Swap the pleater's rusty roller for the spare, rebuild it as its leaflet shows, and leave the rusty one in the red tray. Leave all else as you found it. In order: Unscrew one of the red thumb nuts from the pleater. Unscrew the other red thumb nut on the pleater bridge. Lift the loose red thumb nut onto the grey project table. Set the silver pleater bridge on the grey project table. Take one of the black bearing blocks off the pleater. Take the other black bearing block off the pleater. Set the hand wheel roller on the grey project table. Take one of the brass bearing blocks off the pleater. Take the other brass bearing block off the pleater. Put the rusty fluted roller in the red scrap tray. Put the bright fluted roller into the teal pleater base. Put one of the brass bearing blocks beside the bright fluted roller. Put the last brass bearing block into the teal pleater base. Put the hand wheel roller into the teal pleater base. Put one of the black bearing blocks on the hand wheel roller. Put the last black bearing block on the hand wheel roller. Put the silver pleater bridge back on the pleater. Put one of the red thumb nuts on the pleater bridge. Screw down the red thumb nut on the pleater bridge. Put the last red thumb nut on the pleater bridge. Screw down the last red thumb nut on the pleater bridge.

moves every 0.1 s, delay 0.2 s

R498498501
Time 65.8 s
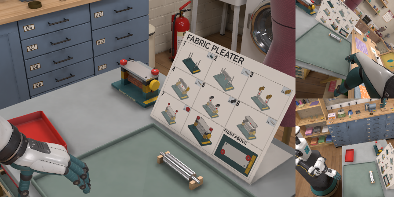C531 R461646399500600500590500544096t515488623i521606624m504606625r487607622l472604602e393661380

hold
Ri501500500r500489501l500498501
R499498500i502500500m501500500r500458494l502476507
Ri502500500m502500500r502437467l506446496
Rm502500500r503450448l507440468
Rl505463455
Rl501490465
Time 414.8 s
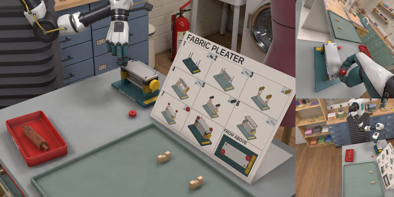C531 R483670589500600500493500400017t514530624i524562625m506563625r490543556l478542551e410651622

R500498501500481500500t501497500i500503500m500503500
R499497501500459500500t501496500i500505500m500504500
R498495501500446500500t501495500i500507500m500506500r500500503l500499503
R498495501500444500500t500496500r500499504
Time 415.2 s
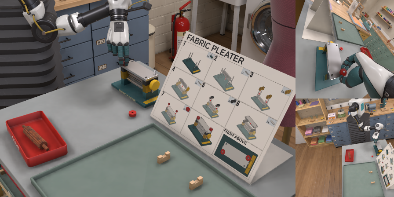C531 R484670589500600500522500402024t515527624i524565625m506566625r490543556l478542551e405653621

R498496500500443500500t500498500r500498507l501498506
R499497500500445499500l501499503
R499498501500447499500r500500503l500500503
R499499502500448500500r500500502l500500502
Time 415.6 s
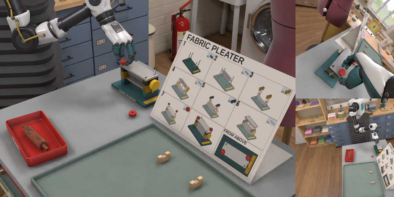C531 R483669588500600499581500441032t515523624i524570625m506571625r490541562l478540556e394656610

R499499502501450500500r500500502
R500498502501451500500
R500498501501450501500r500500502l501500501
R500499501501451501500
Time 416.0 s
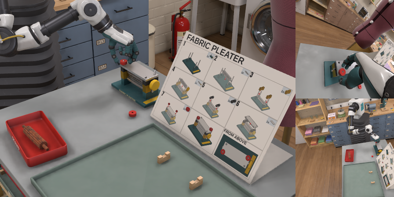C531 R483669588500600499599500514033t515523624i524570625m506571625r490541565l478540558e384648579

R501498500501452500500
R501498500501452500500
R501498500501451501500
R501498501501449501500l500499501
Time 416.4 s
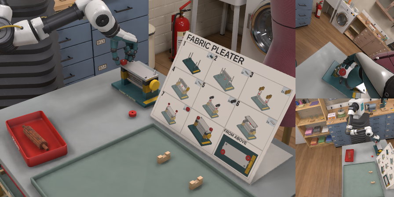C531 R483669588500600498566501575033t515523624i524570625m506571625r490541566l479540559e389634562

R501499501501446501500
R500500502501454501500t500510500i500489500m500489500
R499500502500475501500t500504500i500498500m500498500r500500499
R498501501i500497500m500497500
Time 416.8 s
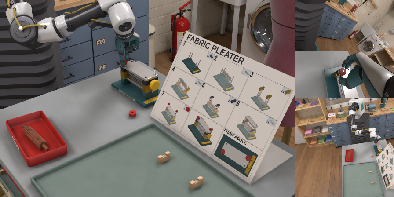C531 R484669588501600500490500600028t515525624i524568626m506568626r490541566l478539560e412635574

R498500500t500502499i499497499m500498499
R498499500500500500500t501510498i499492499m500493498r500500498l501501498
R499498501t502517495i499490497m499490496r500500497
Rt502518494i499490497m499490496l501500497
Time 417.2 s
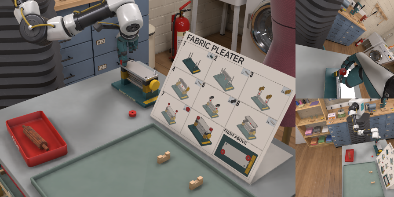C531 R483670588500600500483500599020t515529624i524564625m506564625r490541565l479539559e414635576

R500498501500511500500i498490497r500500497l501500497
R499498501500533500500t502518495i498490497r500500497
R498498500500549500500m500492497l500500498
R498498500500552500500t501516495i499490497m500493497r500501497l500500498
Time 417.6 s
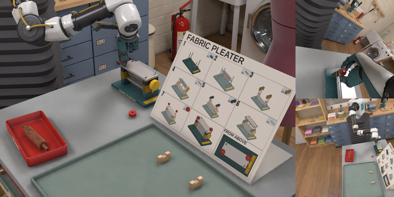C531 R484670588500600500496500600017t515530623i524563625m506562625r490540562l479539556e413635575

R499498501500551499500t502517494i498489497m500492497l500500498
R499499502500550499500r500501497l500501498
R499499502500549499500r500501497l500501498
R500499502500550500500
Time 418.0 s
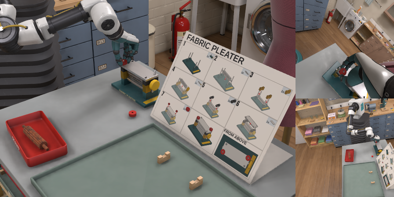C531 R483670588500600500572500570018t514531624i524563626m506563625r490541558l479540553e390634562

R500498502500550500500
R500498502499550500500r500501499l500501499
R500499501499551500500
R500498501499551500500
